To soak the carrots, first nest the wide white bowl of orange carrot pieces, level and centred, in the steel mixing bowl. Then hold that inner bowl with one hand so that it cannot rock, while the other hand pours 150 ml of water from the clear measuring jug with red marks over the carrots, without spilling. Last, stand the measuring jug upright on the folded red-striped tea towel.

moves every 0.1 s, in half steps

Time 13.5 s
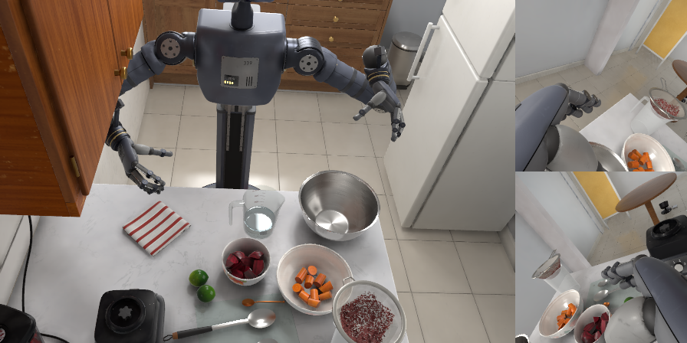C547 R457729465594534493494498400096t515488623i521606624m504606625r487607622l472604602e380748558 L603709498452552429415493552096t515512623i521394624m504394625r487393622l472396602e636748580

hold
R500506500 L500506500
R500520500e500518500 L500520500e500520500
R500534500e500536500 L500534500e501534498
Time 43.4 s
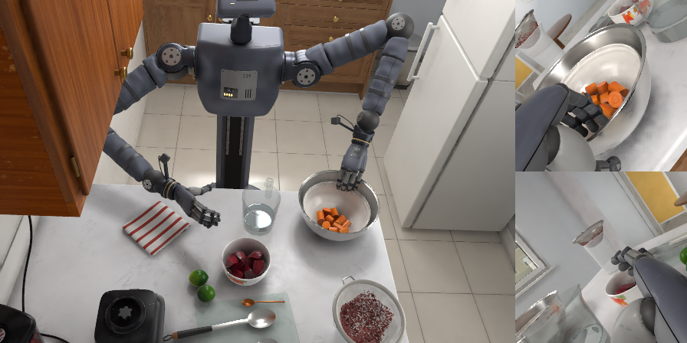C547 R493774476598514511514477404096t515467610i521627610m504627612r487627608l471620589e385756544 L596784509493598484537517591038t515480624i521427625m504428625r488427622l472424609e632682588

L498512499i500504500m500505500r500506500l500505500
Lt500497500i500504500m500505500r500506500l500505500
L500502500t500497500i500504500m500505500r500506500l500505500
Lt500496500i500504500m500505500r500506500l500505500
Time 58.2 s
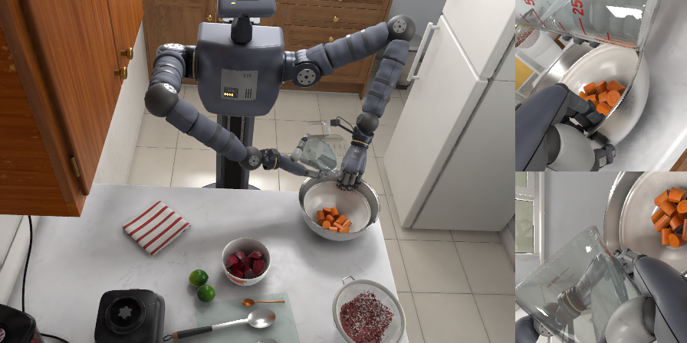C547 R569749510575482564561559446096t513493623i520622612m503613622r487611618l472611598e452703507 L596785509493598483536518591011t515466624i521441625m504440625r487440621l473444609e633683587

hold
hold
hold
hold
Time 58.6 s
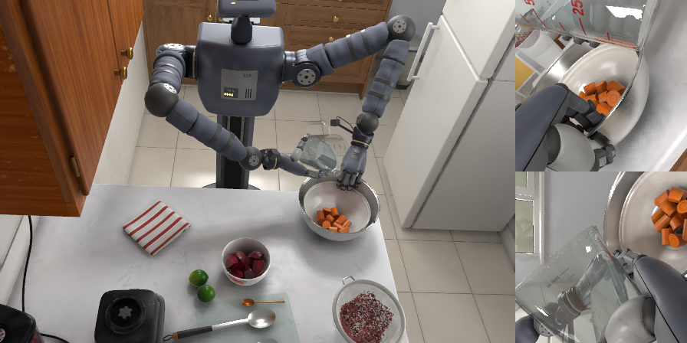C547 R569749510575482564561559446096t513493623i520622612m503613622r487611618l472611598e452703507 L596785509493598483536518591011t515466624i521441625m504440625r487440621l473444609e633683587

R500496500505500503500
R500492500510500503500e504494502
R500492500512500504500e499494502
R498494499511500505500e499494502
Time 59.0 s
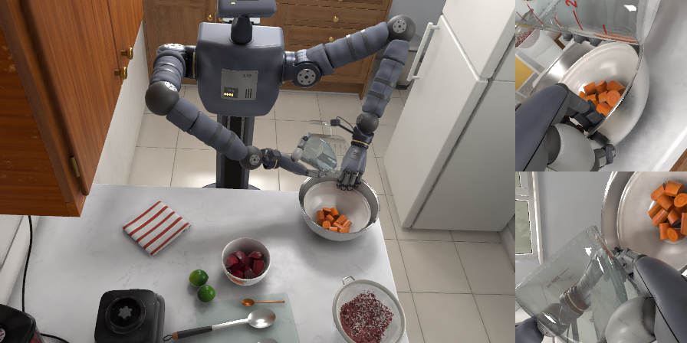C547 R570748510575479563559564451096t513493623i520622612m503613622r487611618l472611598e452702507 L596785509493598483536518591011t515466624i521441625m504440625r487440621l473444609e633683587

R500494500509500505500 Lt499492498i499508497m500503499r501502500l501500500
R500494500509500505500e504494502
R500494500509500505500e502496501 Ll500499500
R500492500509500505500e499494502
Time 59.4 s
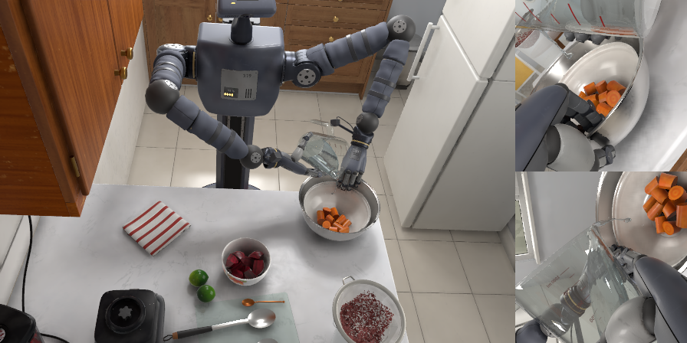C547 R570747509576478561556570456096t514493623i520622612m503613622r487611618l472611598e452701507 L596785509493598483536518591011t514467624i520441625m504440625r488441622l473444609e633683587

R500492500509500505500e501492503 Lt500491498i500507498m500502499
R500492500507500504500e504494502 Ll499499501
R500494500508500502500e502498501
R500496500508500502500e500500500 Lt501491497
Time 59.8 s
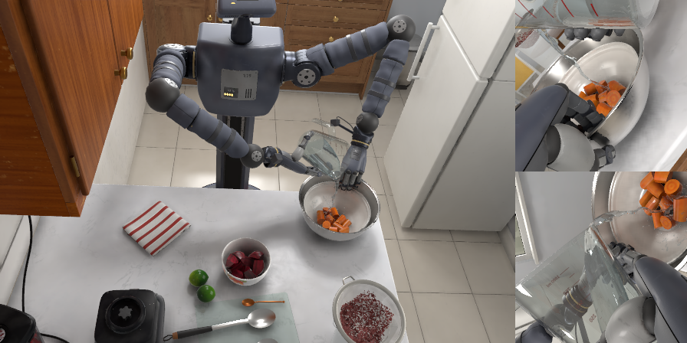C547 R570746509577476560554574460096t514493623i520622612m503613622r487611618l472611598e452700508 L596785509493598483537518591011t514467624i520441625m504440625r488441622l473443609e633683587

R500496500505500503500e502496501 Ll500501500
R500496500504500502500 Lt502489497i500507498m500503499r500502499
hold
R500498500502500501500 Lt501489497
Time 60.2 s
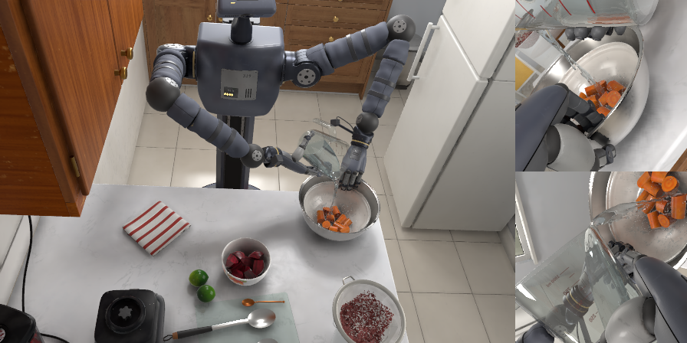C547 R570745509577475559553576462096t514493623i520622612m503613622r487611618l472611598e453699508 L596785509493598483537518591011t515466624i521441625m504440625r488441622l473443609e633683586

Lr500501500
R499498502
hold
Lr500502499
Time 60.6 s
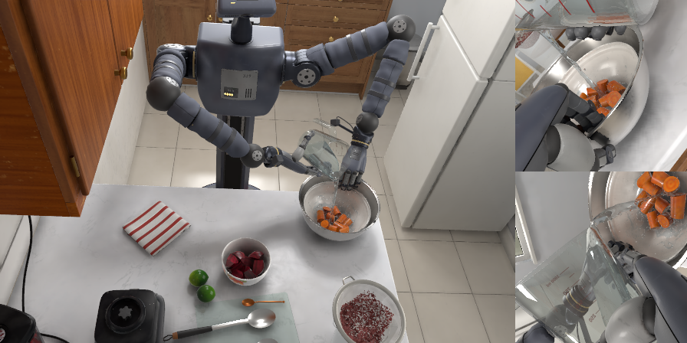C547 R570745509577475559553576462096t514493623i520622612m503613622r487611618l472611598e453699508 L596785509493598483537518591011t515466624i521441626m504440625r488440622l473443609e633683587

hold
hold
Lr500501500
hold
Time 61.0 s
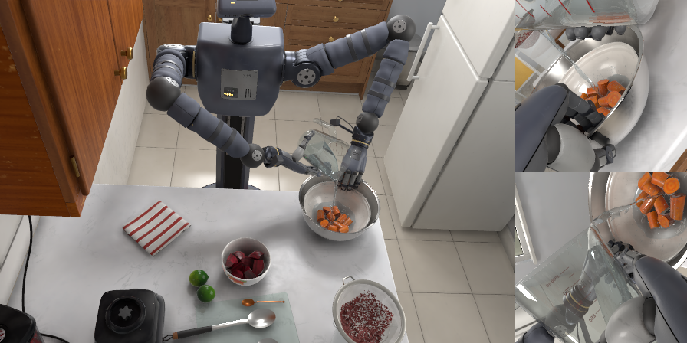C547 R570745509577475559553576462096t514493623i520622612m503613622r487611618l472611598e453699508 L596785509493598483537518591011t515466624i521441626m504440625r488440622l473443609e633683587

hold
Lr500502499
hold
hold
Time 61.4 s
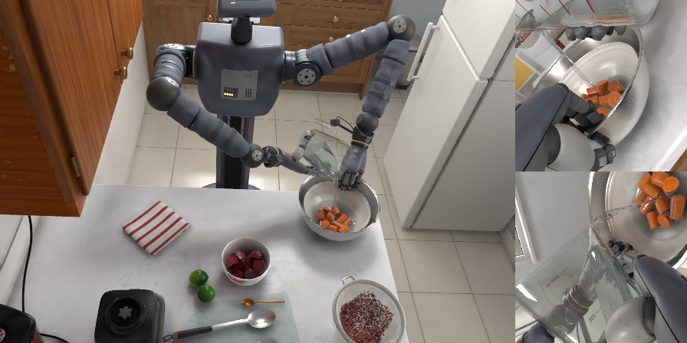C547 R570745509577475559553576462096t514493623i520622612m503613622r487611618l472611598e453699508 L596785509493598483537518591011t515466624i521441626m504440625r488441622l473443609e633683587

hold
Lr500501500
hold
hold
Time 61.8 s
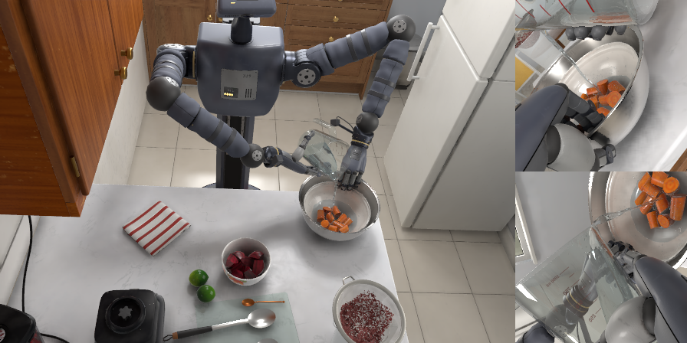C547 R570745509577475559553576462096t514493623i520622612m503613622r487611618l472611598e453699508 L596785509493598483537518591011t515466624i521441626m504440625r488440622l473443609e633683587

Rt502522503i500491504 Lr500502499
hold
hold
hold
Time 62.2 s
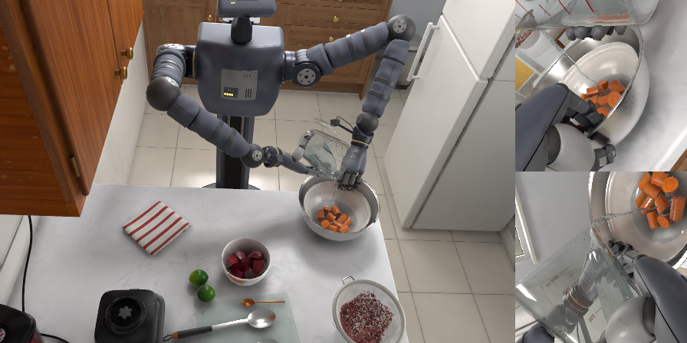C547 R570745509577475559553576462096t514492623i520622612m503613622r487611618l472611598e453699508 L596785509493598483537518591011t515466624i521441626m504440625r487441622l473443609e633683587

Lr500501500
R499498502498500499500
R498502504489500495500
R497508505479500489500 Lr500502499
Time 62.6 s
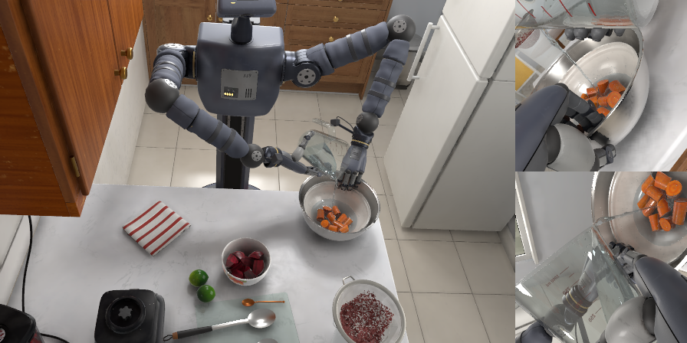C547 R570746509576477560555572458096t515492623i520622612m503613622r487611618l472611598e452700508 L596785509493598483537518591011t515466624i521441626m504440625r487440622l473443609e633683587

R497510505473500486500
R496512503469500486500
R497512501467500485500
R499512502470500485500t501522503i500491505m501485503
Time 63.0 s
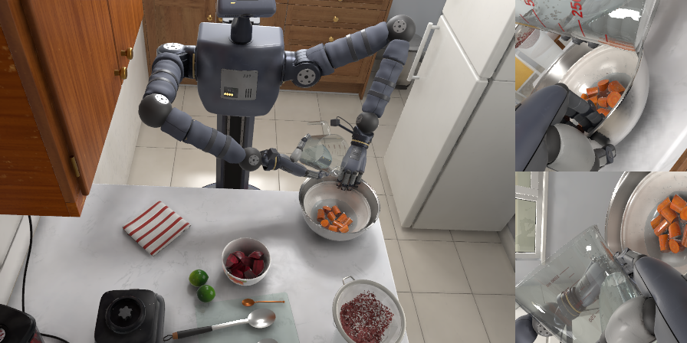C547 R569749510574483565562554443096t514492623i520622612m503613622r487611618l472611598e447712505 L596785509493598483537518591011t515466624i521441626m504440625r487441622l473443609e633683587

R499508502482500491500
hold
hold
R501498503500500500500
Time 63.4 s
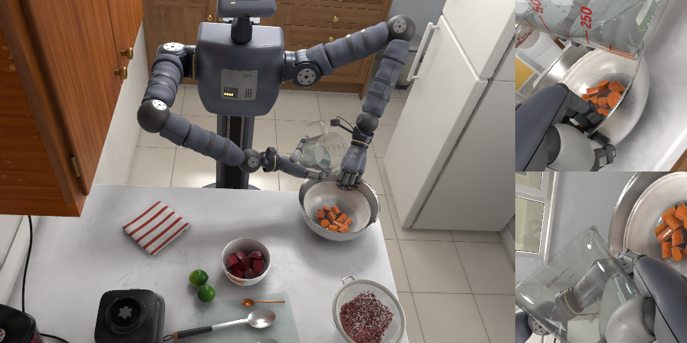C547 R569750510574485566564549441096t513492623i520622613m503613622r487611618l472611598e445716504 L596785509493598483537518591011t515466624i521441626m504440625r487441622l473443609e633683587

R500498500
hold
Lt500489497r501501500
hold
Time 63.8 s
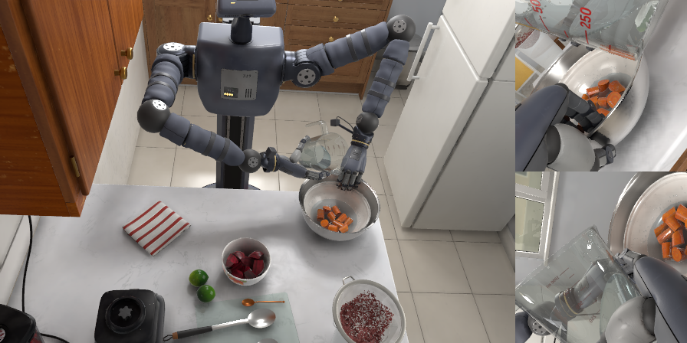C547 R569750510574485566564549440096t513492623i520622613m503613622r487611618l472611598e446716504 L596785509493598483537518591011t515466624i521441626m504440625r488441622l473443609e633683587

hold
hold
hold
hold
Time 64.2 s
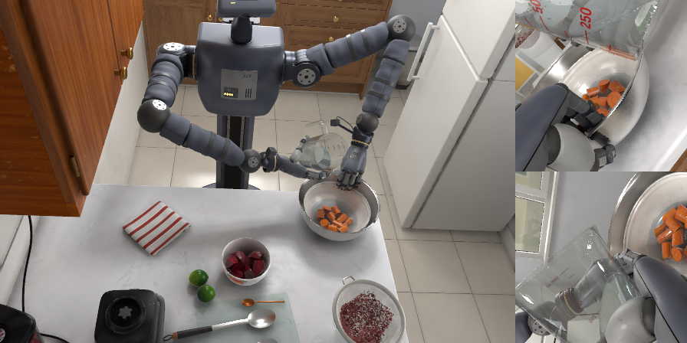C547 R569750510574485566564549440096t513492623i520622613m503613622r487611618l472611598e446716504 L596785509493598483537518591011t515466624i521441626m504440625r488440622l473443609e633683587

hold
hold
hold
hold
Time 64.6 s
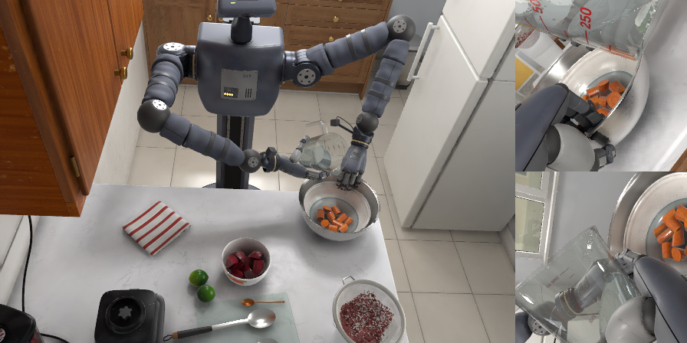C547 R569750510574485566564549440096t513492623i520622613m503613622r487611618l472611598e446716504 L596785509493598483537518591011t515466624i521441626m504440625r488440622l473443609e633683587

hold
hold
hold
hold
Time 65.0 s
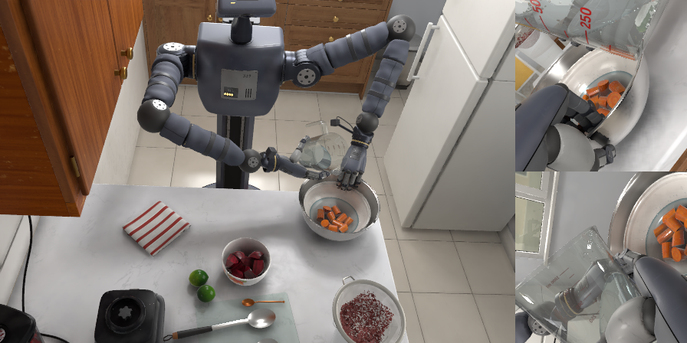C547 R569750510574485566564549440096t513492623i520622613m503613622r487611618l472611598e446716504 L596785509493598483537518591011t515466624i521441626m504440625r488440622l473443609e633683587

hold
hold
hold
Rt503522504i500492504 Lt501489497
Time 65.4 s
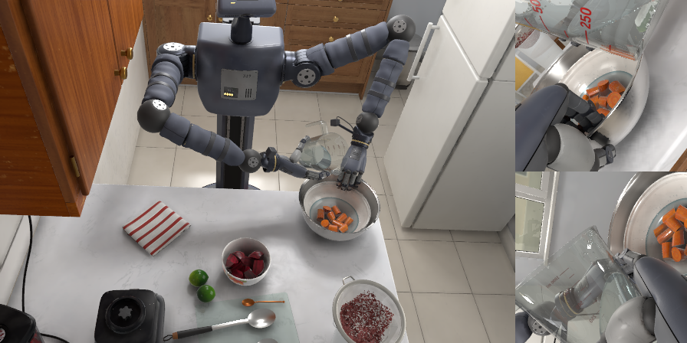C547 R569750510574485566564549440096t513492623i520622613m503612622r487611618l472611598e446716504 L596785509493598483537518591011t515466624i521441626m504440625r488440622l473443609e633683587

hold
hold
hold
hold
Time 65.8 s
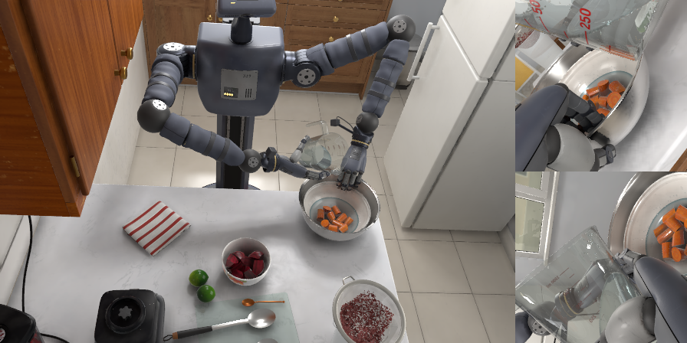C547 R569750510574485566564549440096t514492624i520622613m503613622r487611618l472611598e446716504 L596785509493598483537518591011t515466624i521441626m504440625r488440622l473443609e633683587

hold
hold
hold
hold
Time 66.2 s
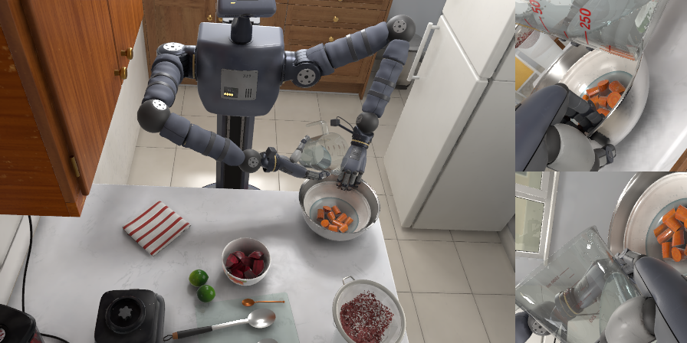C547 R569750510574485566564549440096t514492624i520622613m503613622r487611618l472611598e446716504 L596785509493598483537518591011t515466624i521441626m504440625r488440622l473443609e633683587

hold
hold
hold
hold
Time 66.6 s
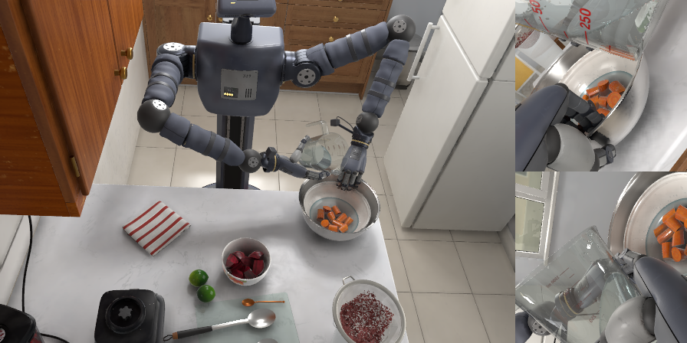C547 R569750510574485566564549440096t514492624i520622613m503613622r487611618l472611598e446716504 L596785509493598483537518591011t515466624i521441626m504440625r488440622l473443609e633683587

hold
hold
hold
hold
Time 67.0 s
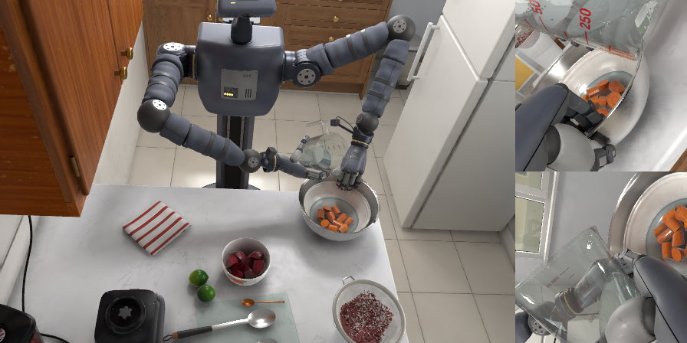C547 R569750510574485566564549440096t514492624i520622613m503613622r487611618l472611598e446716504 L596785509493598483537518591011t515466624i521441626m504440625r488440622l473443609e633683587

hold
hold
hold
hold
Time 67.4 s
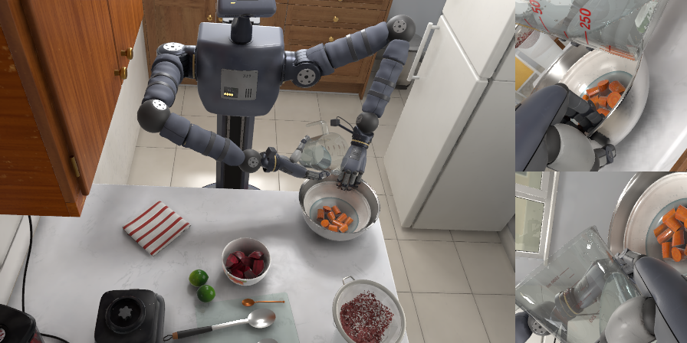C547 R569750510574485566564549440096t514492624i520622613m503613622r487611618l472611598e446716504 L596785509493598483537518591011t515466624i521441626m504440625r488440622l473443609e633683587

hold
hold
hold
hold
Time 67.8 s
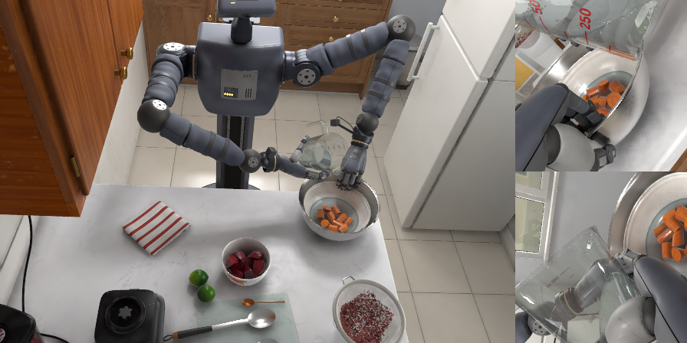C547 R569750510574485566564549440096t514492624i520622613m503613622r487611618l472611598e446716504 L596785509493598483537518591011t515466624i521441626m504440625r488440622l473443609e633683587

hold
hold
hold
hold
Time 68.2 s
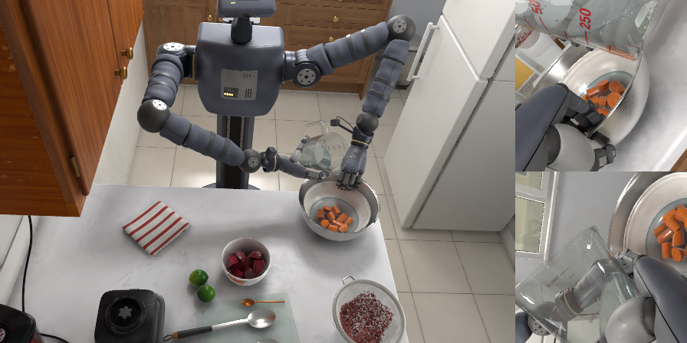C547 R569750510574485566564549440096t514492624i520622613m503613622r487611618l472611598e446716504 L596785509493598483537518591011t515466624i521441626m504440625r488440622l473443609e633683587

hold
hold
hold
hold
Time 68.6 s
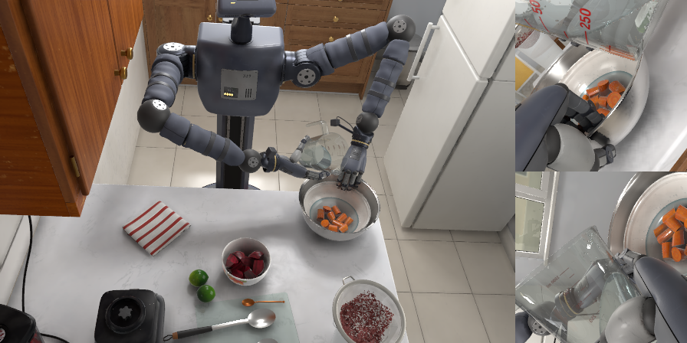C547 R569750510574485566564549440096t514492624i520622613m503613622r487611618l472611598e446716504 L596785509493598483537518591011t515466624i521441626m504440625r488440622l473443609e633683587

hold
hold
hold
Rt503521503m501484503
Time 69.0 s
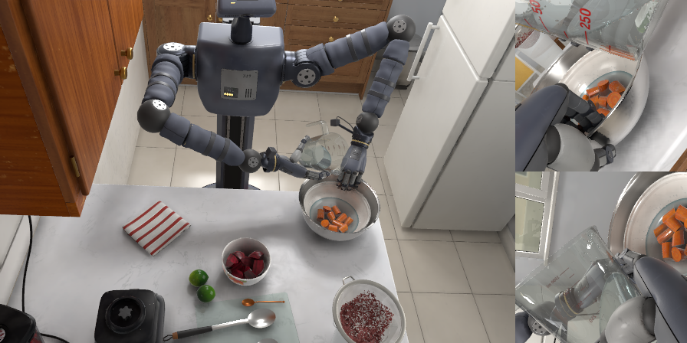C547 R569750510574485566564549440096t514492624i520622613m503613622r487611618l472611598e446716504 L596785509493598483537518591011t515466624i521441626m504440625r488440622l473443609e633683587

hold
hold
hold
hold
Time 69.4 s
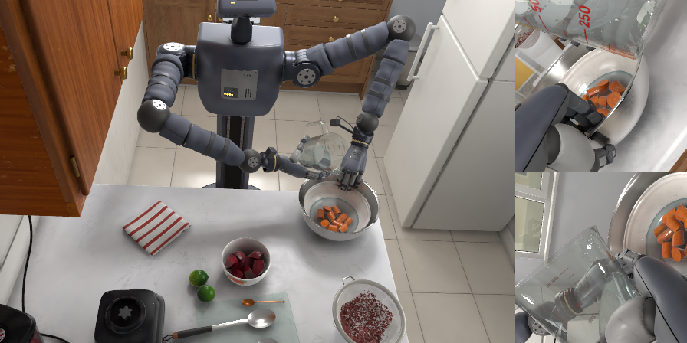C547 R569750510574485566564549440096t515492623i520622613m503612623r487611618l472611598e446716504 L596785509493598483537518591011t515466624i521441626m504440625r488440622l473443609e633683587

hold
Ll501501500
hold
hold
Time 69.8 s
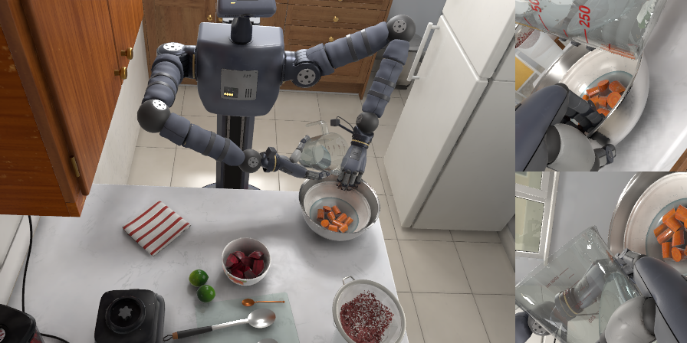C547 R569750510574485566564549440096t515492623i520622613m503612623r487611618l472611598e446716504 L596785509493598483537518591011t515466624i521441626m504440625r488440622l473444609e633683587

hold
hold
hold
hold
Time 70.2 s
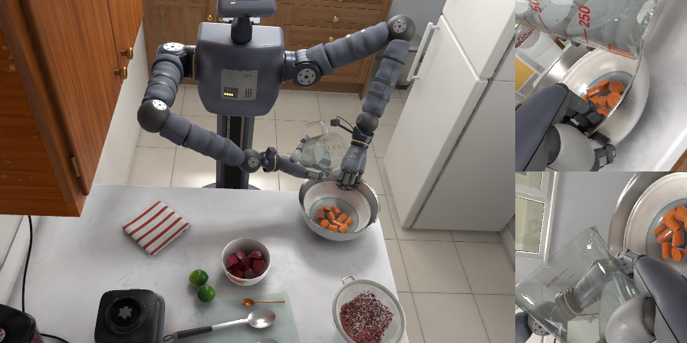C547 R569750510574485566564549440096t515492623i520622613m503612623r487611618l472611598e446716504 L596785509493598483537518591011t515466624i521441626m504440625r488440622l473444609e633683587

hold
Rt501522504
hold
hold
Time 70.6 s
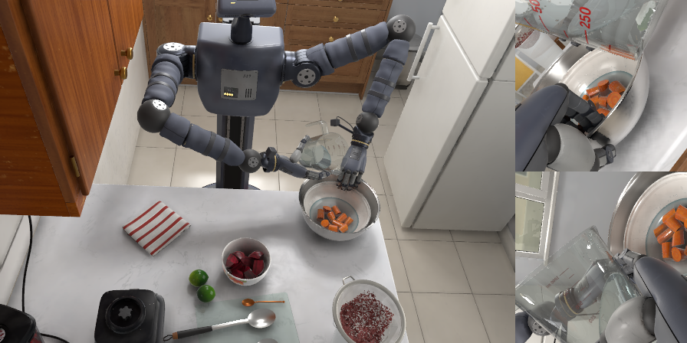C547 R569750510574485566564549440096t514491623i520621613m503612623r487611618l472611598e446716504 L596785509493598483537518591011t515466624i521441626m504440625r488440622l473444609e633683587

hold
hold
hold
hold
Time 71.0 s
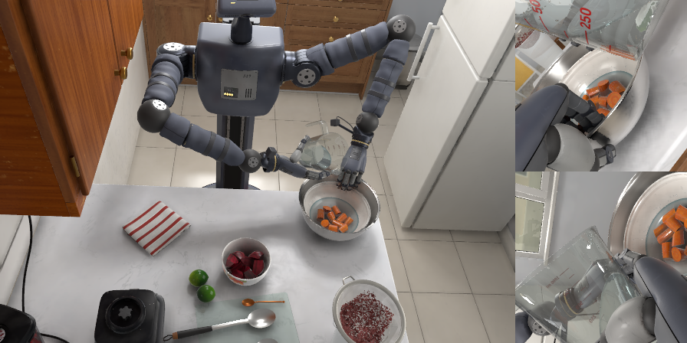C547 R569750510574485566564549440096t514491623i520621613m503612623r487611618l472611598e446716504 L596785509493598483537518591011t515466624i521441626m504440625r488440622l473444609e633683587

hold
hold
Ll500501500
hold
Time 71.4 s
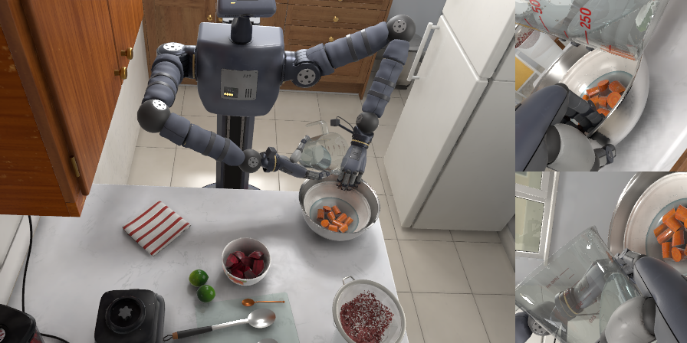C547 R569750510574485566564549440096t514491623i520621613m503612623r487611618l472611598e446716504 L596785509493598483537518591011t515466624i521441626m504440625r488440622l473444610e633683587

hold
hold
hold
hold
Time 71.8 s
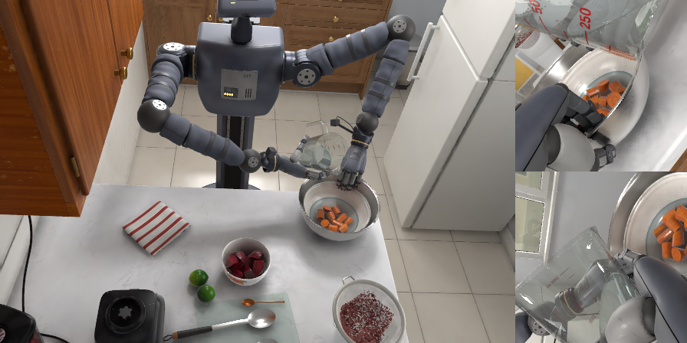C547 R569750510574485566564549440096t514491623i520621613m503612623r487611618l472611598e446716504 L596785509493598483537518591011t515466624i521441626m504440625r488440622l473444610e633683586

hold
hold
hold
hold
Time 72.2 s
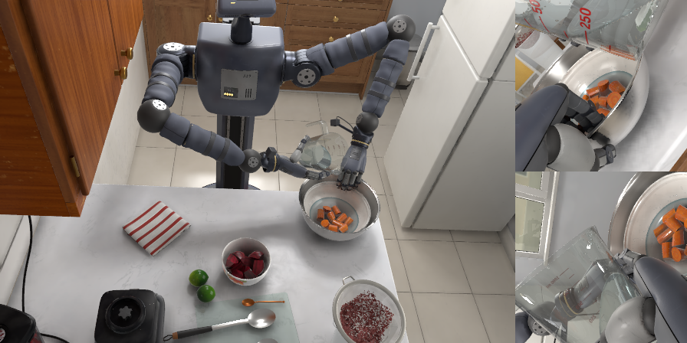C547 R569750510574485566564549440096t514491623i520621613m503612623r487611618l472611598e446716504 L596785509493598483537518591011t515466624i521441626m504440625r488440622l473444610e633683586

hold
hold
hold
Rt503522503
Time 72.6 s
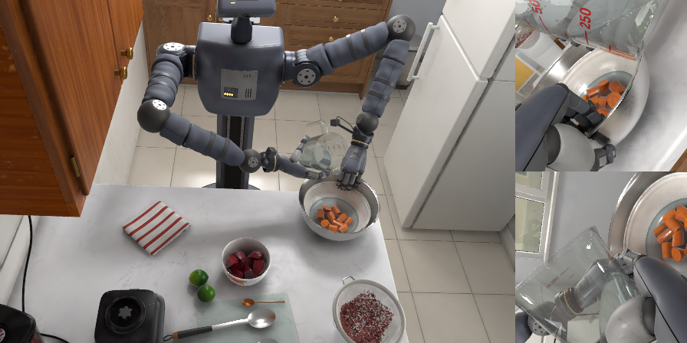C547 R569750510574485566564549440096t514491623i520621613m503612623r487611618l472611598e446716504 L596785509493598483537518591011t515466624i521441626m504440625r488440622l473444610e633683586

hold
hold
hold
hold
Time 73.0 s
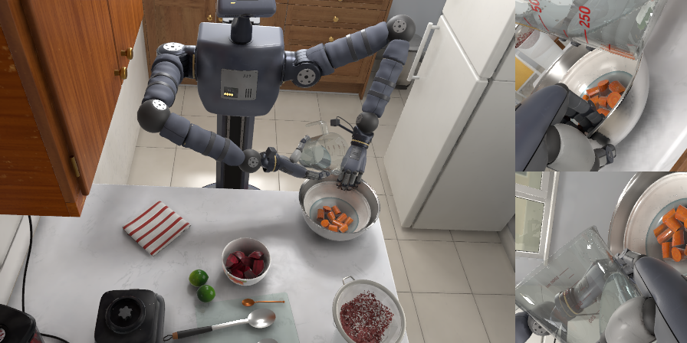C547 R569750510574485566564549440096t514492623i520621613m503612623r487611618l472611598e446716504 L596785509493598483537518591011t515466624i521441626m504440625r488440622l473444610e633683586

R475498501489500495500 Lt500493498i500505499m500502500
R451496500480500490500 Lt500498500i500501500m500501500r500501500l500501500
R430496496473500486500 Lt500501500i500499500m500499500r500499500l500499500
R422496494470500485500 Lt500502500i500498500m500498500r500497500l500498500
